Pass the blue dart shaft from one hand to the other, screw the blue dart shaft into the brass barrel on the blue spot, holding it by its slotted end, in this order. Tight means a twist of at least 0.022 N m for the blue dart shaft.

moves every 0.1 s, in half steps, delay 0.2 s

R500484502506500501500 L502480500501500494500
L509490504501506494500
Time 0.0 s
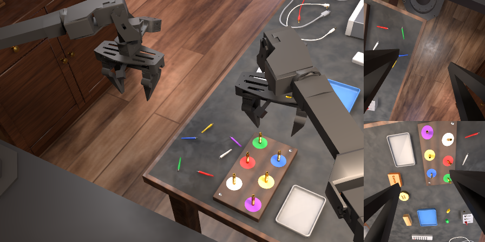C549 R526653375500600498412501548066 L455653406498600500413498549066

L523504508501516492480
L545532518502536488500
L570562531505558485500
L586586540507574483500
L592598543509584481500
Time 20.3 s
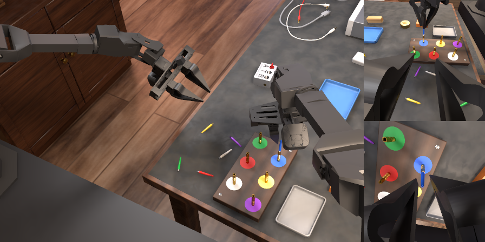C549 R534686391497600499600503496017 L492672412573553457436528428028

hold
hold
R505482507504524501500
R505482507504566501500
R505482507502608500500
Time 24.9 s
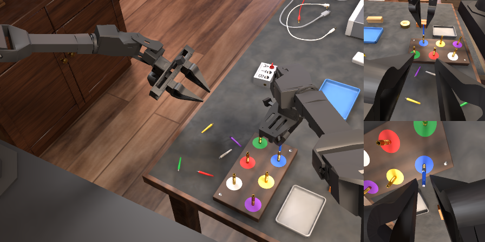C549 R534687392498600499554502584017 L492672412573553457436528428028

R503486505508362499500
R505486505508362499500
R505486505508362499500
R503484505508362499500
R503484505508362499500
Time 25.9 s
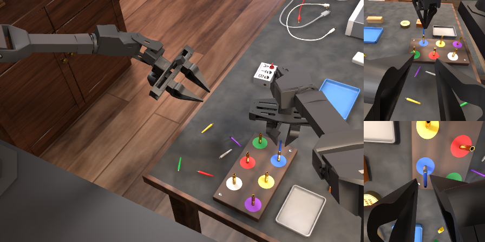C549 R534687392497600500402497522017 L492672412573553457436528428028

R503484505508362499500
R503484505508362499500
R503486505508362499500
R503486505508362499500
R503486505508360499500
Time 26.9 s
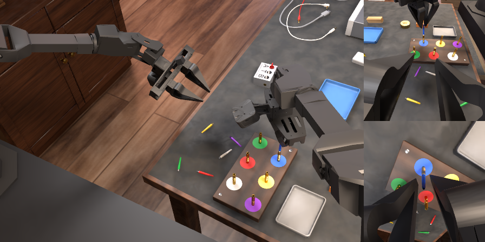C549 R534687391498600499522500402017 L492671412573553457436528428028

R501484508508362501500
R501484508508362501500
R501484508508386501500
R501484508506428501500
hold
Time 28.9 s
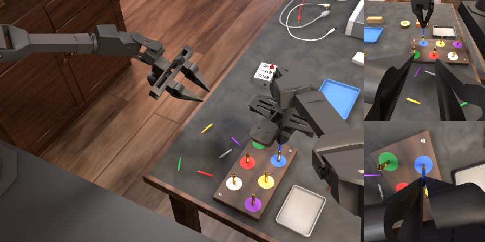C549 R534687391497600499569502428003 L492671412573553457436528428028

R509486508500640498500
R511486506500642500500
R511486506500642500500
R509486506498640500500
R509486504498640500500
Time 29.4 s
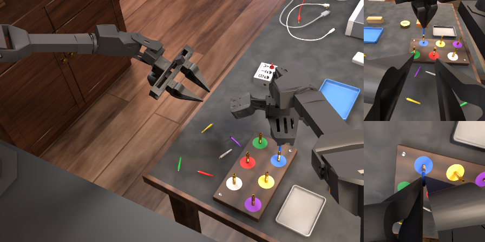C549 R533687392497600500476499403003 L492671412573553457436528428028

R509486504498640500500
R509486504498642500500
R509486504498642500500
R508486503498642502500
R508486503498642502500
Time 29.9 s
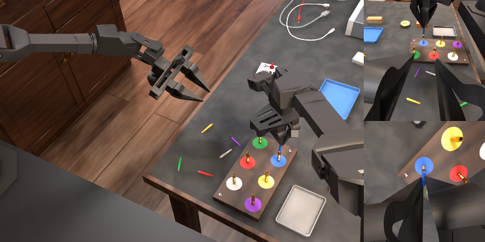C549 R534687392497600500405497469003 L492671412573553457436528428028

R506486503498640502500
R506486503498640502500
R506486501498640502500
R506486501498642500500
R504486503498640500500
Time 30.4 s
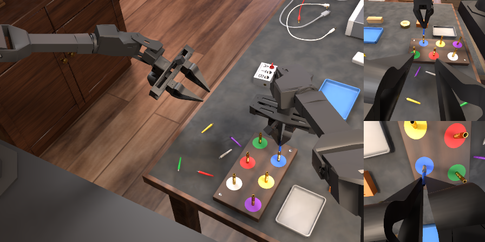C549 R534687392497600500423498564003 L492671412573553457436528428028

R504486503498640500500
R502486502500640500500
R502486502500640502500
R502486502500640502500
R501486504500638502500
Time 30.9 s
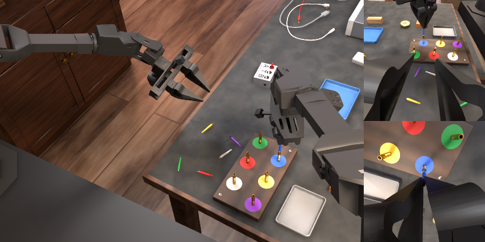C549 R534687392497600500514501599003 L492671412573553457436528428028

R501486504500640502500
R501486504500640500500
R501486504500618500500
R503486507502574500500
R503486507504532501514
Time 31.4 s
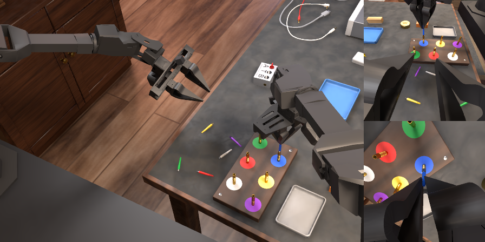C549 R534687391497600499591503542003 L492671412573553457436528428028

hold
hold
hold
R503486505504480499500
R503486505506436499500
R503486505506394499500
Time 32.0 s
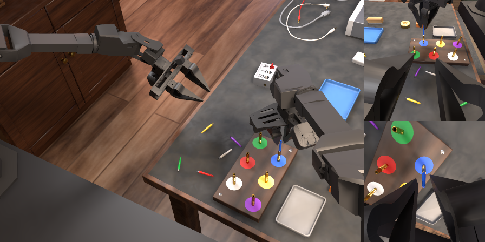C549 R534687392497600499598503522017 L492671412573553457436528428028

R501488504508370499500
R501488504508364499500
R503486505508362499500
R503484505506360499500
R503484505506360499500
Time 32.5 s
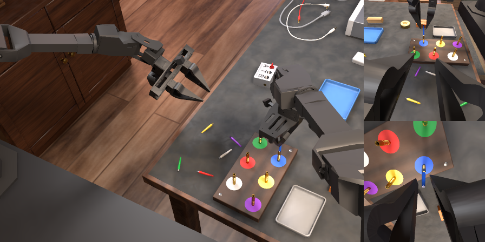C549 R534687392497600500562502578017 L492671412573553457436528428028

R501484504508360499500
R501484506508362501500
R501484506508362501500
R501484506508362501500
R503484507508362499500
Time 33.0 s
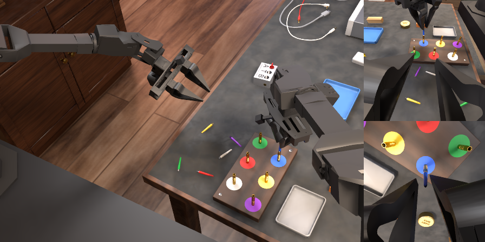C549 R534687391498600499467500594017 L492671412573553457436528428028

R503484509508360499500
R503484509508360499500
R503484507508360499500
R503484507508362499500
R503486507508362501500
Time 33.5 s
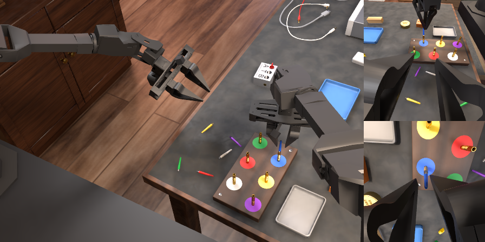C549 R534687391498600499403498522017 L492671412573553457436528428028

R503486507508360501500
R503484509508360501500
R503484509508362499500
R503484509508364499500
R503484509508362499500
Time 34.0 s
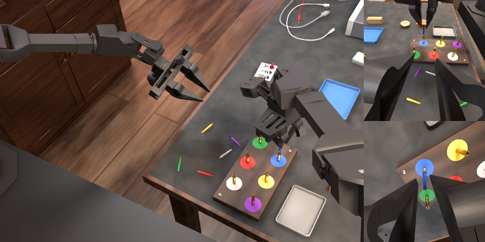C549 R534687391497600499430498429017 L492671412573553457436528428028

R503484509508360499500
R503484509508360499500
R501484508508362501500
R501484508508362501500
R501484508508362501500
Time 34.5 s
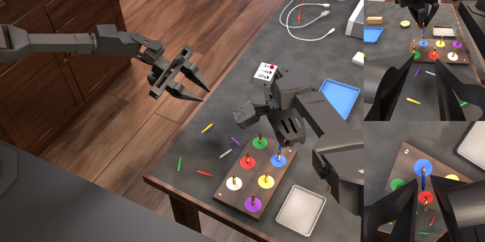C549 R534687391498600499522500403017 L492671412573553457436529428028

R503484509508362501500
R503484509508362499500
R503484509508386499500
R503484509506428501500
R501484508506466501500
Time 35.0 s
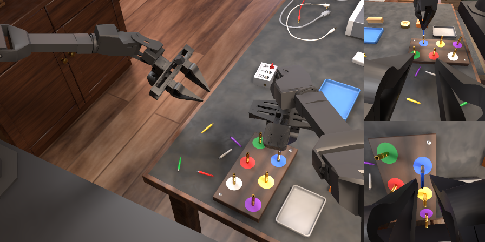C549 R534687391497600499594502467017 L492671412573553457436529428028

hold
hold
hold
R501484508506500501483
hold
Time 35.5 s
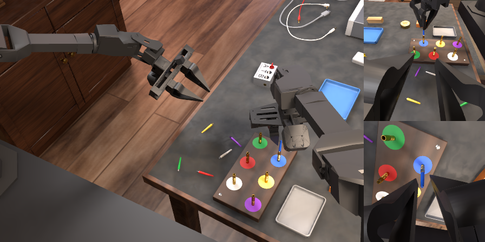C549 R534687391498600499600502498017 L492671412573553457436529428028

hold
hold
R505484507504524501500
R505484507502568500500
R505484507502608500500
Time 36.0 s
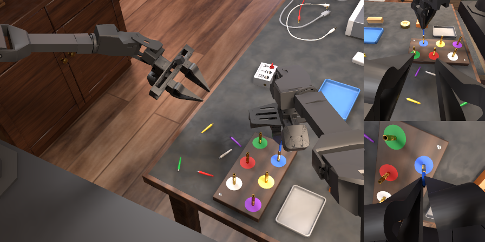C549 R534687391497600499600503498003 L492671412573553457436529428028

R505484507500632500500
R507484507500638500500
R507484507500640500500
R507484507500640500500
R509484508500640498500
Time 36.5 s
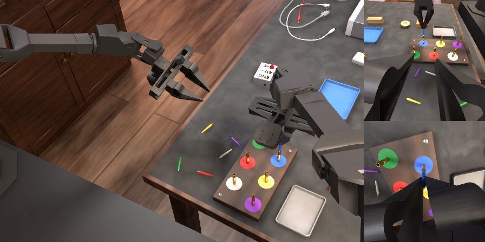C549 R534687391497600499569502428003 L492671412573553457436529428028

R509484506500640498500
R509484506500640498500
R509484506498640500500
R509486504498642500500
R509486504498642500500
